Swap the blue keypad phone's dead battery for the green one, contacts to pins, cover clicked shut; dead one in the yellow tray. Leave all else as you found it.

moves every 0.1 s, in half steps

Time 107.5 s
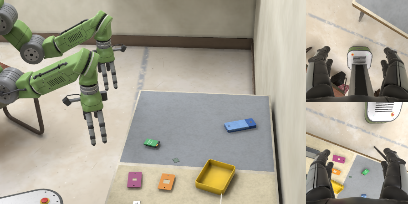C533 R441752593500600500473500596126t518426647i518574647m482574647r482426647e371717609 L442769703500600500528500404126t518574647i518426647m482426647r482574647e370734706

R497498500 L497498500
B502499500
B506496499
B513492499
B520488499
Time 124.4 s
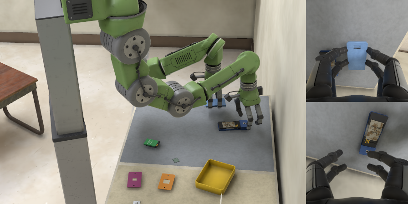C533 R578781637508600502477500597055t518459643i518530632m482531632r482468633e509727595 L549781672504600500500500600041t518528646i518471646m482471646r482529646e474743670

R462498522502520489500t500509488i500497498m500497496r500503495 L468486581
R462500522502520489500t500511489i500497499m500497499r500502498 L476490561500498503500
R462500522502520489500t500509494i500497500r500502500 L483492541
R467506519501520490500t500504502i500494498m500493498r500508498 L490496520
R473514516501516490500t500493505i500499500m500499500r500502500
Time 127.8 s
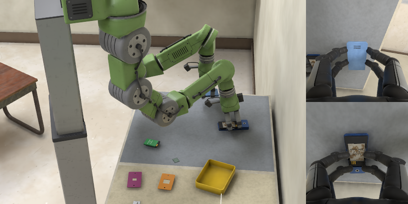C533 R567793644520598500499500600028t518478630i518522630m482518628r482483628e496735593 L544779684502600500499500600041t518528646i518471646m482471646r482529646e471743673

Rt500506499i500493498m500496499r500503499 L497498497
Rt500506498i500491497m500496499r500504499
hold
R498498499t500507497i500489496m500496499r500504499
R498492499
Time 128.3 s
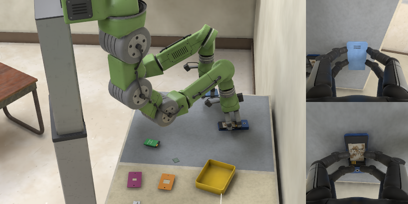C533 R567792644520598500499500600028t518478631i518522630m482513627r482487627e496735593 L544779684502600500499500600041t518528646i518471646m482471646r482529646e471743673

R498480499t500508496i500488495m500497499r500503499
R498466499
R495462485500504500500
R488460460500508500500t500506497i500491496m500503501r500497501
R479472431500514500500t500505497i500492497m500504502r500496502
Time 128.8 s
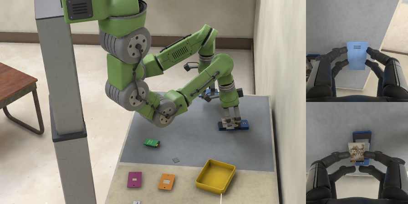C533 R565783638521598500503499600027t518478631i518522631m482512627r482488627e494735591 L544779684502600500499500600041t518528646i518471646m482471646r482529646e471743673

R473488410500518500500t500506497i500491496m500503501r500497501
R469498398499520502500i500490496m500499500r500500499 L498498499
R469500396497522500500t500507496i500489495m500498499r500502499
R469502396497522500500t500508496i500488495m500497499r500503499
R471502397499520502500m500498499
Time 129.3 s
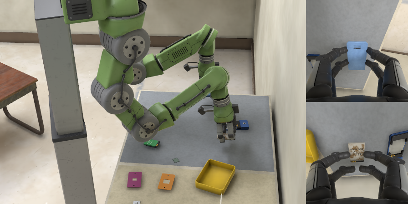C533 R557783611520598496522499598027t518478631i518522631m482512627r482489627e480738578 L544779684502600500499500600041t518528646i518471646m482471646r482529646e471743673

R469502396499522502500
R469502396498522499500
R469502396498522499500
R468502397497522500500
R470502401497520500500
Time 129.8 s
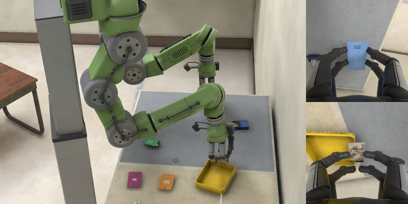C533 R549783583519598493541499591027t518478631i518522631m482511627r482489626e464737572 L544779684502600500499500600041t518528646i518471646m482471646r482529646e471743673

R473502410499518502500
R478502428499516502500
R484502449497512500500
R489500467
Rt500507496i500489495m500501500r500498500
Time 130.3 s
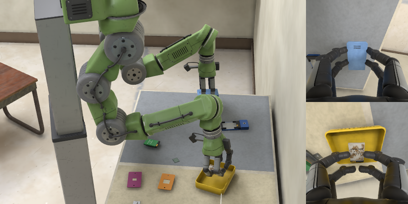C533 R545783568518598491550499587027t518478631i518522631m482511627r482489626e458736574 L544779684502600500499500600041t518528646i518471646m482471646r482529646e471743673

Rt500505497i500493497m500504502r500495502
Rt500504498i500494498m500505503r500495503
Rm500504502r500496502 Lt500476492r500462482
R496506502
R493518505497494500500
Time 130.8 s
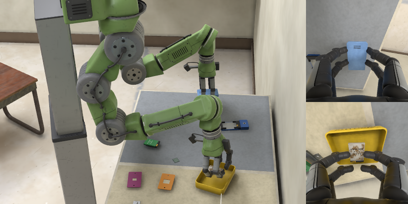C533 R544785568518598490549500587027t518478631i518522631m482516629r482484629e457737574 L544779684502600500499500600041t518528646i518471646m482471646r482529646e471743673

R493526505497492500500
R496530502
R499530502
R499522502501500498500
R497512500t500502499i500497499
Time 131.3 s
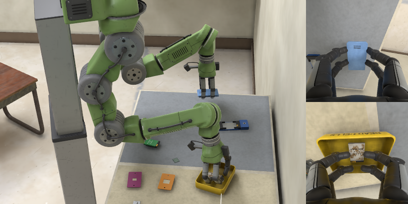C533 R544792569518598490547500588027t518478631i518522631m482516629r482484629e456738574 L544779684502600500499500600041t518528646i518471646m482471646r482529646e471743673

R498506499t500500501i500499500
Rt500499500i500501500m500501500r500499500
R497500500t500498500i500502500m500502500r500498500
Rt500497499i500503500m500503500r500497500
Rt500497500i500504500m500504500r500496500
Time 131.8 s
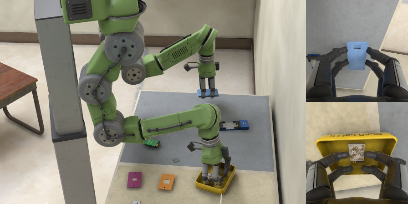C533 R544793569518598490547500588032t518476631i518524631m482518629r482482629e456738574 L544779684502600500499500600041t518528646i518471646m482471646r482529646e471743673

Rt500495500i500506500m500508501r500492501
R498490499t500497500i500503500m500508501
R498470499r500495501
R491454508r500497501
R473454524500498500500t500501500
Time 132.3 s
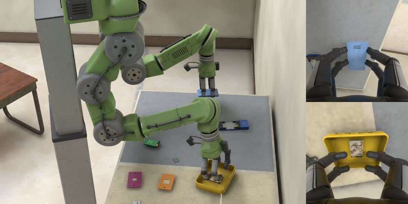C533 R543786570519598490547500588039t518472631i518528631m482526630r482474630e455737573 L544779684502600500499500600041t518528646i518471646m482471646r482529646e471743673

R453466541
R437486556500498500500
R428500564502496501500i500499499
R426506566502496501500
R428506567502496501500
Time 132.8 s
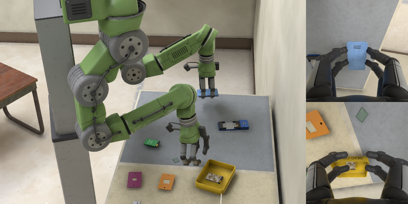C533 R525783586519598490544501590038t518473631i518527630m482526630r482473630e444733562 L544779684502600500499500600041t518528646i518471646m482471646r482529646e471743673

R428506567
R426506566502496501500
R426506568
R426506568502496501500
R425508567
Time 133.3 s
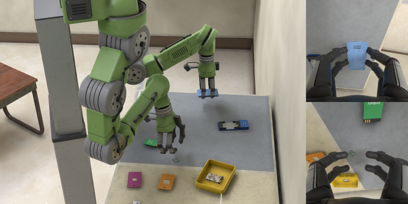C533 R505785604520598490541501591038t518473631i518527630m482526630r482473630e455732544 L544779684502600500499500600041t518528646i518471646m482471646r482529646e471743673

R428506567503496503500
R434504559
R445504550
R460504537500498503500
R473502524
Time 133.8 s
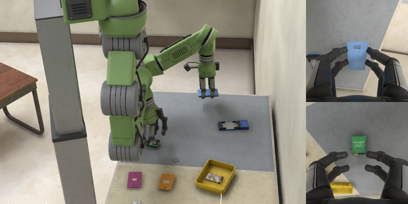C533 R491786618520598491539501592038t518473631i518527630m482526630r482473630e470735547 L544779684502600500499500600041t518528646i518471646m482471646r482529646e471743673

hold
hold
hold
R500512500
R500522503501498498500
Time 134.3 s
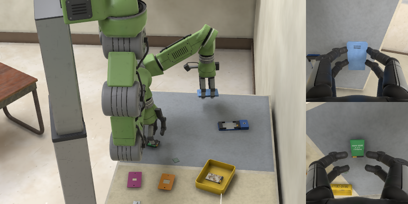C533 R491788618519598491539501592038t518473631i518527630m482526630r482473630e471736548 L544779684502600500499500600041t518528646i518471646m482471646r482529646e471743673

R500522503
R502518501
R500516500
R497512500
R497506500
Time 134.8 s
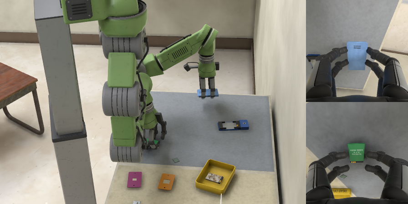C533 R491792619519598492538500592038t518473631i518527630m482526630r482473630e471737548 L544779684502600500499500600041t518528646i518471646m482471646r482529646e471743673

hold
R498500499
Rt500503499i500498500m500498500r500503500
Rt500508499i500492500m500492500r500508500
Rt500512500i500488500m500489500r500512500
Rt500500499i500498499m500498499r500502499
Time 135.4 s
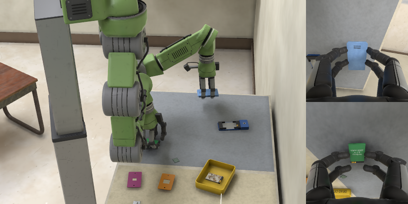C533 R491792619519598492538500592029t518479631i518523631m482520630r482480631e471737548 L544779684502600500499500600041t518528646i518471646m482471646r482529646e471743673

Rt500500498i500496497m500499498r500501498
hold
Rt500504499i500494498m500497499r500503499
Ri500496500
Rt500505499i500495499m500497500r500503499
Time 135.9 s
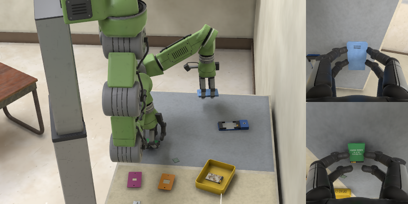C533 R491792619519598492538500592028t518478630i518522630m482518628r482483629e471737548 L544779684502600500499500600041t518528646i518471646m482471646r482529646e471743673

Ri500494499m500498500
Rt500506498i500492498m500497499r500504499
Rt500507498i500491497m500496499
R500494500i500490497r500504499
R500488500t500508497i500489496m500497499r500503499
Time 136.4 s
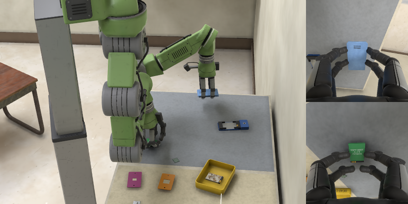C533 R491791619519598492538500592028t518479631i518522631m482513627r482488627e471737548 L544779684502600500499500600041t518528646i518471646m482471646r482529646e471743673

R499476502t500510496i500486495m500495499r500505499
R503470503500498500500
R529472509500494500500
R558480519502490501500
R578490529500488503500
